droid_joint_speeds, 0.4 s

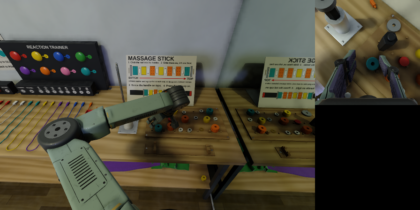R joints -63 87 90 119 121 100 75, 725 125 79, 29 39 -87, 79 -61 -1, 52. Torso joints 619. Base. Head 11 42. Camera 239 16 626, 73 15 -67, 20 -98 0

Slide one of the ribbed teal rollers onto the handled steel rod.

[0.11, 0.05, 0.11, -0.05, -0.01, -0.07, -0.17, 0.57, -0.001, 0.000, 0.000, 0.000, 0.00, 0.00]
